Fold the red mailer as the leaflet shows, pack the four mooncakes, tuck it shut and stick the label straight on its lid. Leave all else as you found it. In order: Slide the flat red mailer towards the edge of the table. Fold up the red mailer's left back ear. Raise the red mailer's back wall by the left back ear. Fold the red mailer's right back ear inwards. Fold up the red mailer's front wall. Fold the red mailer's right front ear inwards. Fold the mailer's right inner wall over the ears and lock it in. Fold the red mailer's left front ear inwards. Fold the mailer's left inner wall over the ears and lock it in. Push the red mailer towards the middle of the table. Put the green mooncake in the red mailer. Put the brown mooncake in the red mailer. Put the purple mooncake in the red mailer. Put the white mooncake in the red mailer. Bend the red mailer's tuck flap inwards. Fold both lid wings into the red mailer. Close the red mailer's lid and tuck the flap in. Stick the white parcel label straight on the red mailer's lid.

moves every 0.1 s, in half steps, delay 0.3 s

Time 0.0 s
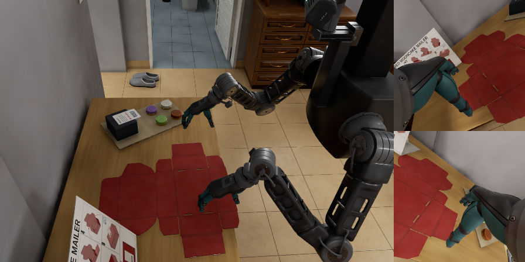C541 R510711502500600500400500492096t515488623i521606624m504606625r487607622e590717553 L528707399500600500600500509096t515512623i521394624m504394625r487393622e613718371

hold
B495500500
B482500500
B466500500
B454500500
B451500500
B457500500
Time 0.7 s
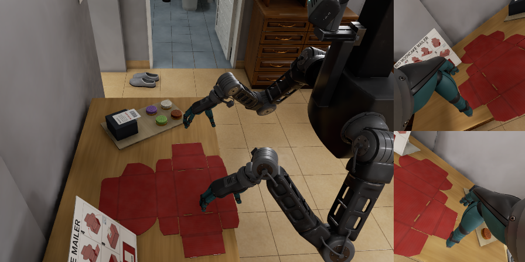C541 R516711502500600500400500492096t515488623i521606624m504606625r487607622e597717554 L533707399500600500600500509096t515512623i521394624m504394625r487393622e620718371

B471500500
B488500500
hold
hold
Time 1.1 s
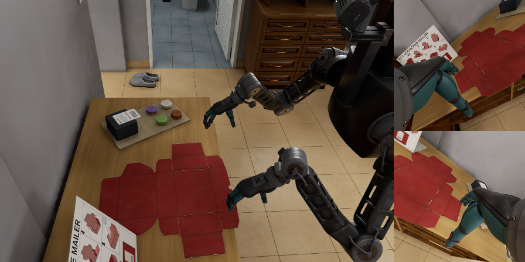C541 R537712504500600500400500492096t515488623i521606624m504606625r487607622e615717555 L554708401501600500600499509096t515512623i521394624m504394625r487393622e638718373

hold
hold
hold
hold
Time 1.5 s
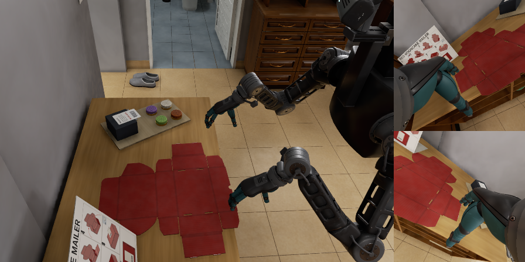C541 R535711504500600500400500492096t515488623i521606624m504606625r487607622e615717555 L552707401500600500600500509096t515512623i521394624m504394625r487393622e638718373

R496500499 L496502499
R484510497 L483512496
R465522494500498497500 L465524494500498497500
R441534489501498496500 L440538491501498496500
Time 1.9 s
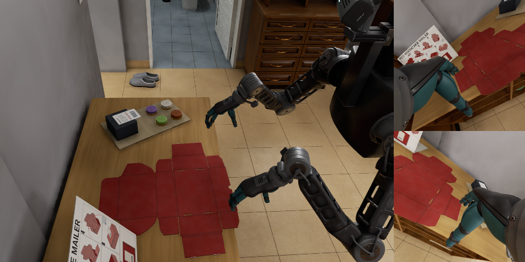C541 R535711504500600500400500492096t515488623i521606624m504606625r487607622e615717555 L552708401500600500600500509096t515512623i521394624m504394625r487393622e638718373

R422542487501496496500 L421550488501498496500
R418548486501496496500 L415556486501496496500
R419548487501496496500 L417558487501496496500
R419548484501496496500 L417558487501498496500
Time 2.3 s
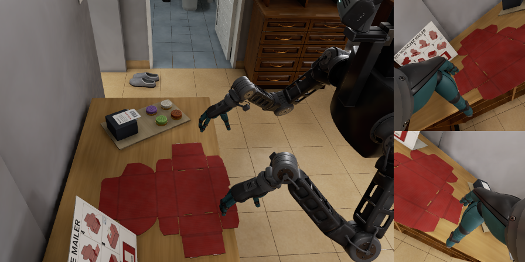C541 R524718502503600500401503490096t515488623i521606624m504606625r487607622e610716552 L541715399503600500599497510096t515512623i521394624m504394625r487393622e634717374

R418548486501498496500 L415556486500498497500
R416548484501498496500 L414556487500496497500
R419548487501496496500 L417556487500496497500
R435538490500496497500e457466482 L432546490500498497500
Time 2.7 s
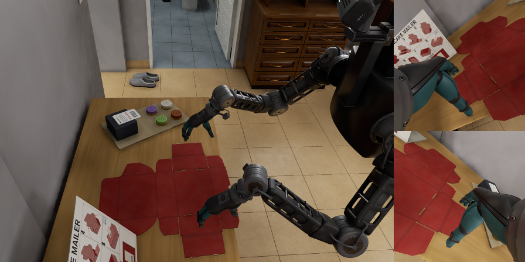C541 R507728499507600501401507488096t515488623i521606624m504606625r487607622e600712545 L523728396507600501599492512096t515512623i521394624m504394625r487393622e624715378

R454528492498498499500e466468497 L452532491500498497500
R476516498e479480503 L475516495
L493506499
hold
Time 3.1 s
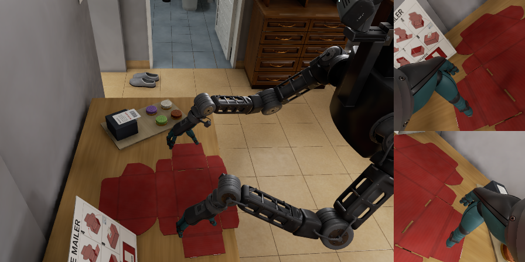C541 R493736497510599502402511486096t515488623i521606624m504606625r487607622e591704541 L509737394511599502598489514096t515512623i521394624m504394625r487393622e614710382

hold
R500518500 L500518500
R498536499 L498536499
R501546498 L500546500
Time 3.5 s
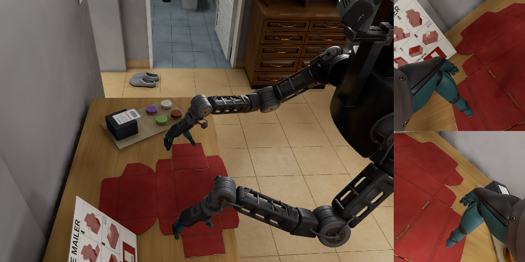C541 R492737496510599501402510486096t515488623i521606624m504606625r487607622e591704541 L508738394510599502598489515096t515512623i521394624m504394625r487393622e613710382

R501542498 L500542500
R500532500 L500532500
R500520500 L500520500
hold
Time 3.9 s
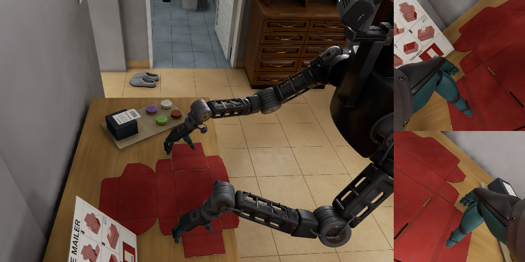C541 R492747496510599501402510486096t515488623i521606624m504606625r487607622e592705540 L508747394511599502598489515096t515512623i521394624m504394625r487393622e615711383

hold
hold
hold
Rm500502500 L500502500m500499500
R512504502 L510504501
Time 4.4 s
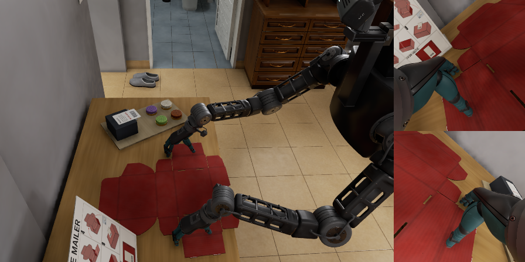C541 R492748496509600501401509486096t515488623i521606624m504605625r487607622e593706540 L508749394510599502598490515096t515512623i521394624m504394625r487393622e616712383

R526504504 L526504504
R536504507m501500500 L535502506
R538504511 L532504509501502498500
R538504514500502497500 L529504512
R541504516m500497501 L531504516498504499500m500502501
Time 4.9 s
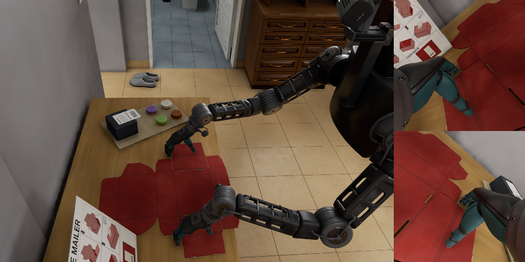C541 R495748496509600501401509486096t515488623i521606624m504609625r487607622e596708542 L511749394510600501598490515096t515512623i521394624m504392625r487393622e619714382

R550504519501504498500 L537504518m500503501
R556504521m500496501 L541504519501504498500
R557504522500504497500 L544504519m501503501
R557504522 L544506519501504498500m501504501
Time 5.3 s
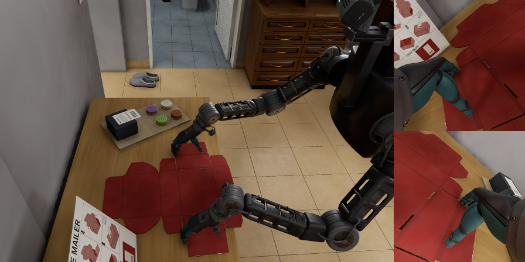C541 R502748499509600501401509487096t515488623i521606624m505609625r487607622e602712548 L517749396509600501599491513096t515512623i521394624m504392625r487393622e625716382

R556504521501504496500i500499500m499496501 L543506521500504497500
R553504518501504496500 L541504519501504496500i500501501
R545504518 L535504517m500505501
R541506516500502497500 L531506513500502497500
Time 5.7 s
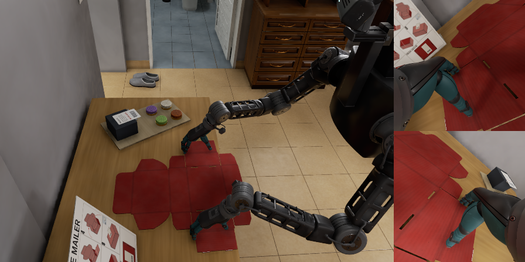C541 R513748503509600501401509489096t515488623i521606624m505607625r487607622e611716554 L525749400509600501599491510096t515512623i521394624m504392625r487393622e632719381

R529504512m500496501 L522506511500502497500
R516504506 L513506506i501499500
Lm501504500
hold
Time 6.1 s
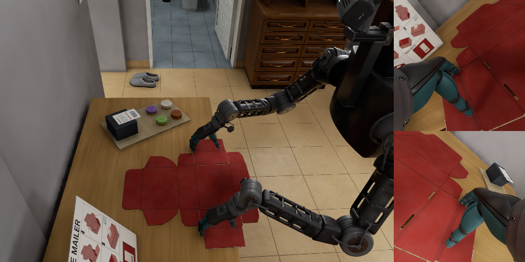C541 R522748506509600500401509491096t515488623i521606624m504607625r487607622e617717558 L531749403509600500599491509096t515512623i521396625m504393625r487393622e636720380

R506506502 Li500499500
R508486496501500498500t500503501i500495502m500498500r500496500 L503486503500504500500t500489501i500514501m500501500r500512500
R512450489502498501500t500508502i500492502 L499454502502510504500i500511501
R518434466498492509500t500508502i500493502m500499500 L488440498501516511500t500486501i500512500m500499500r500511500
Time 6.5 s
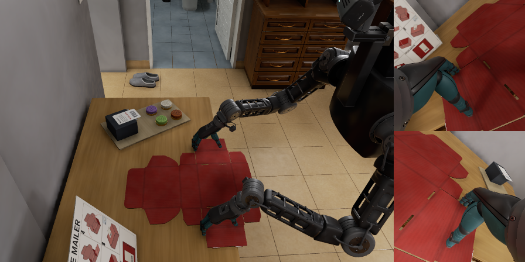C541 R522748507509600501401509491096t515488623i521605624m504606625r487607622e617717558 L532749403509600500599491509096t515512623i521395624m504394625r487393622e637720380

R529452438497482516500t500501500i500501500m500498500 L478454495500522518500t500488500i500510499r500512500
R541480417498478521500t500497499 L480478496502528523500t500487500i500511500r500512500
R548496412498476524500 L483490496502530523500t500497500i500501500m500501500r500501500
R548500415498476524500 L481494494501528524500t500491500i500504500m500508500r500498500
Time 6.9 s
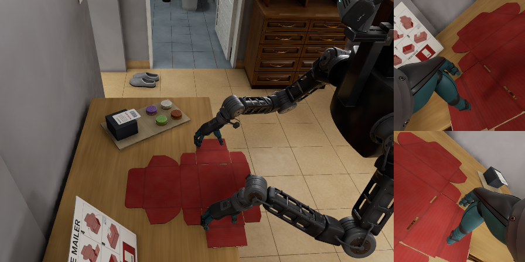C541 R526738500503600501401503485091t515495625i521599626m504604626r488603622e618718557 L530740403501600500600499497079t515496625i521411625m504395625r488408622e636719377

R544500417496476523500 L476496498501528524500t500496500i500505500m500505500r500505500
R543500416495476525500 L477498499502530523500t500497500i500505500m500512500r500505500
R545500413495476525500 L480500496502530523500t500499500i500503500m500512500r500505500
R537502432497482519500 L481500494501528524500m500512500r500503500
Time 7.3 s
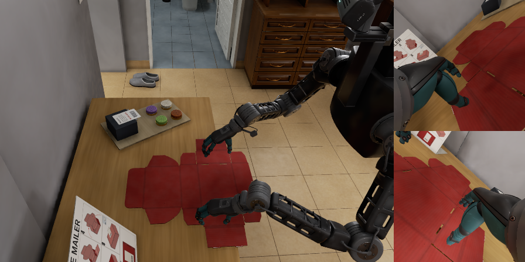C541 R534737483487599499405487470095t515492624i521602625m504602626r488603622e624721555 L525738403486599502597514478065t515488625i521416625m504399625r487412622e639717372

R517500467 L478500495501528524500m500512500r500503500
L476500498503530524500t500492499i500506500m500502500
R497500503500498500500 L476498498503530524500t501477495i500513498m500504499
L477500493501528524500t500498500i500501500m500502500
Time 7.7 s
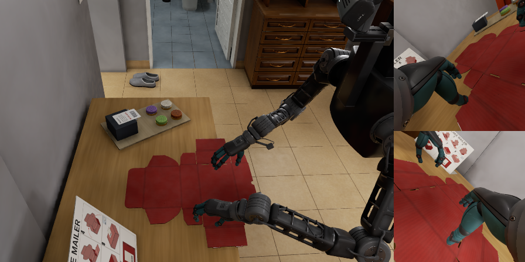C541 R542737467472596494414473457095t515492624i521602625m504602626r488603622e628723552 L520738402469595508584531456053t515486625i521421625m504415625r488419622e640714366

L478500495501528524500t500509501i500494500m499505500
L478500495502528523500
L475500495501530524500m500502500
L475500495501530524500
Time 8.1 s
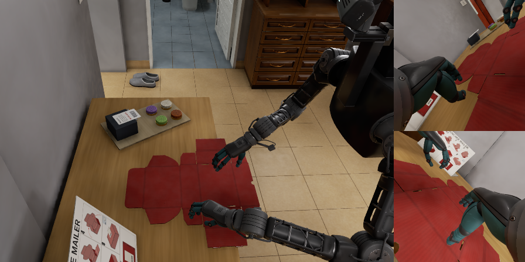C541 R542737468472596494414473456095t515492624i521602625m504602626r488603622e628723553 L515737402457589516569544442038t515475623i521427625m504418625r488420622e638710361

L477500496501530524500
L481500497500522518500
L490498499499510510500
hold
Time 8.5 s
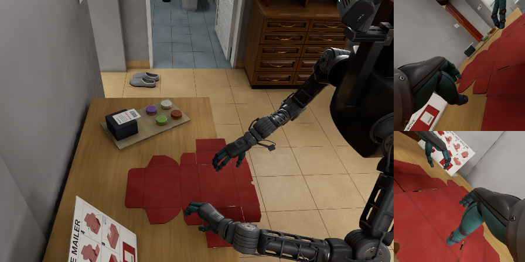C541 R542737468472596494414473456095t515492624i521602625m504602626r488603622e628723553 L509737401447580527546555430050t515486624i521421625m504421625r488420622e631711365

hold
hold
R494516500 L503522503
R490534499501500498500 L505542507
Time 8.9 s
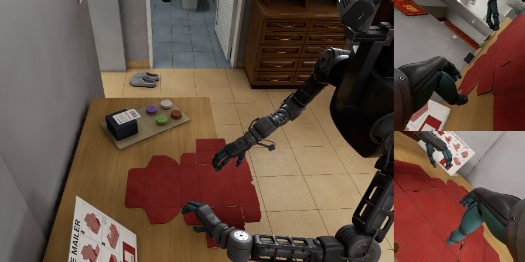C541 R542737468472596494414473456095t515492624i521602625m504602626r488603622e628723553 L507736401444576531537557427050t515486624i521421625m504421625r488420622e630711366

R490544499501500496500e497500500 L504546519
R491542498e496500499 L500534528
R493534499501500498500 L499518520
R497524500501500498500 L499506510
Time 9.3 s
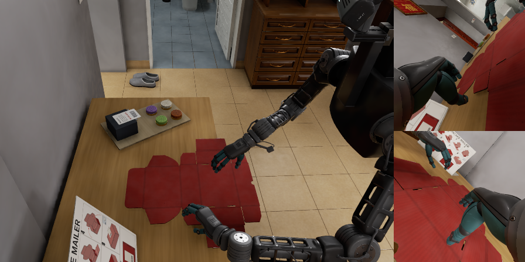C541 R540742468473596495414474456095t515492624i521602625m504602626r488603622e628723553 L508742402444577531537557427050t515486624i521421625m504421625r488420622e630713369

R501516498501500498500 L501502508
L500500518
L499500526
L496500526
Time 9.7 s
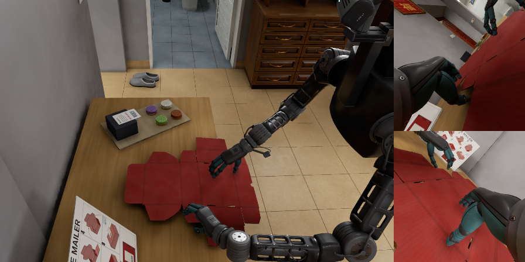C541 R539749467475597495413476456096t515491624i521602625m504602626r488603622e628723552 L508745406444576531537557427050t515486624i521421625m504421625r488420622e630714371

R500500500 L498500524
R500500500501500498500 L499500523
R497504500504500493500
R496508499507500485500 L499500504
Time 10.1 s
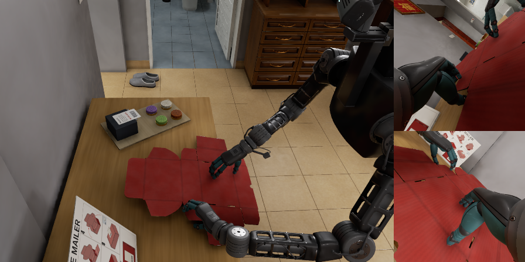C541 R539749467475597495413476456095t515491624i521602625m504602626r488603622e628723552 L507745410444577531537557427050t515486624i521421625m504421625r488420622e629715372

R494506498511500481500t500501500
R494506498512500479500
R496506499510500479500t500502500
R496504499510500479500t500504501m500501500
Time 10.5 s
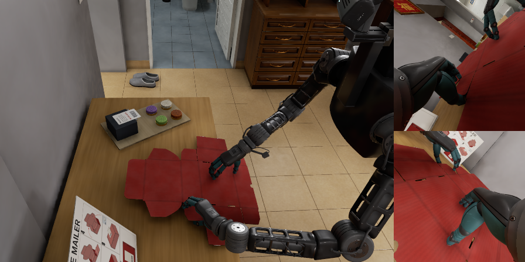C541 R539749467483599499412484455096t515491624i521602625m504602625r488603622e623722549 L507745413444577531537557427050t515486624i521421625m504421625r488420622e629715373

R497502500511500481500t500505501
R497500500511500481500t500503501 Lt500499500
R499504502507500485500t500498500 Lt500499500
hold
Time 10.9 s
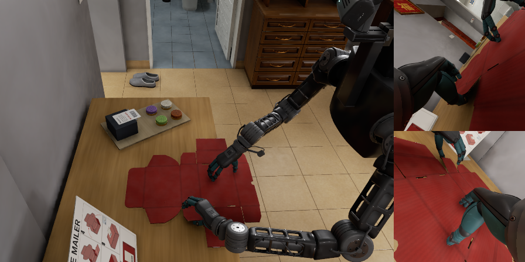C541 R539749467498600506411501455094t515493624i521602625m504602625r488603622e616721544 L507745413444577531537557427050t515486624i521421625m504421625r488420622e629715373

Rt500497500m501501501
hold
Rm501501501
R503514503
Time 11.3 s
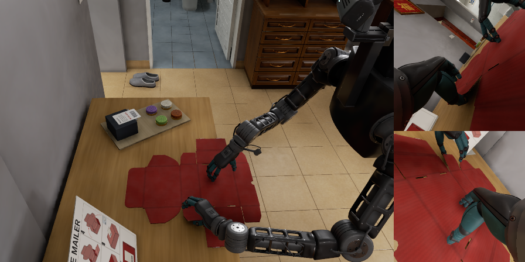C541 R538748467504599510411508455094t515492624i521602625m504602625r488603622e614720542 L507745413444577531537557427050t515486624i521421625m504421625r488420622e629715373

R503520503m500502501
R503524503
R505526504
R506526505m500504501
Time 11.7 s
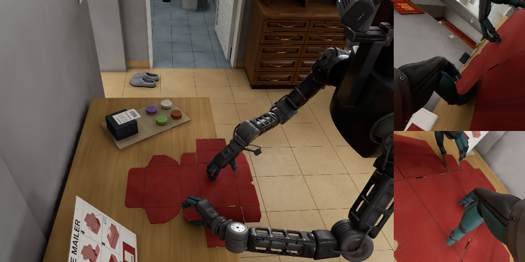C541 R538748467504599509411507455095t515491624i521602625m504601625r488603622e614720542 L507745413444577531537557427050t515486624i521421625m504421625r488420622e629715373

R506528505m500505501 Lt501499500
Ri500501499m500506501
hold
Rm501507502
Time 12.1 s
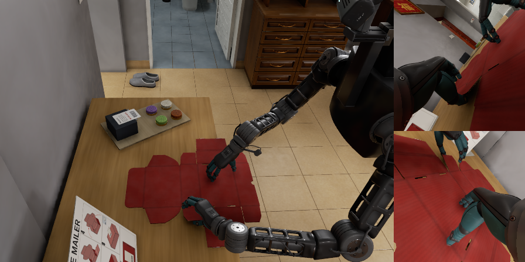C541 R538748466502600509411505455094t515491624i521602626m504600624r488603622e615720543 L507745413444577531537557427050t515486624i521421625m504421625r488420622e629715373

Rm501508502
Ri501504499m501509502 L503498503500502500500i500506500m500505500r500506500
Ri501504498m501510501 L506486515493512496500t500496500i500502500m500501500
R507530504m500511501 L505472528484524494500t501484498i500507499m500503499
Ri500503498 L503466531478530492500t502472494i499512498m500505499
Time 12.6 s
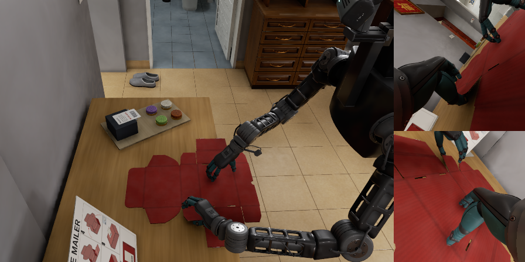C541 R538748466501600508411505455093t515491624i521601626m504599625r488603622e615720543 L507745413444577532536557426048t515486624i521424625m504423625r488423622e629715373

Ri500504498m500511501 L502472528478530489500t503465489i499517496m500508498
Ri500505498m501512501 L502482525477530483500t502475491
Ri500506497m501513501 L501486524477528481500t502481493i500513497m500511498r500508500
R506530505i501506497m501513501 L499488526476526479500t498523508i501490504m500500502r500505500
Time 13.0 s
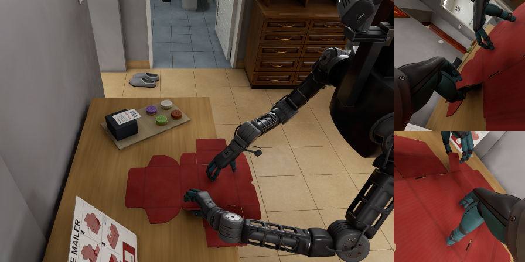C541 R538748466501600508411504455093t515491624i521600626m504599625r488603622e615721543 L508740419454584530524544414015t516462620i520436623m504428624r488426622e621709370

Ri501507496m501514500 L500490528476524479500t498529509i501488504
R506528505i500503499m501515500 L498494530473518477500t498532507i501488503
Ri500499500 L498498533470510477500t499520502i500497501
Ri500497502m501515500 L498500540469504484500
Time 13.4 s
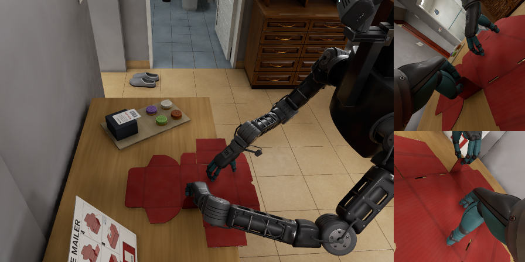C541 R538748466500600508411504455095t515491624i521604625m504600625r488603622e615721543 L509738425473594522511525404023t515470623i521433625m504432624r488431622e608700372

Ri500497501m501515499 L497506544472502490500t500502500i500502499
Rm500516499 L496512549483500496500t501496500
L496518551t501492500
Rm500516499 L497530547t501490499
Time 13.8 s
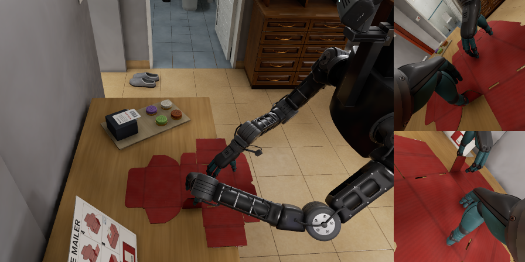C541 R538748467501600508411504455095t515491624i521603625m504601626r488603622e615721543 L508738432486599501508503400046t514491625i521430626m504431625r488431622e598694379

Rm500517499 L497536537t501489499
L499524523t500489498
Lt500491499
Lt500493499
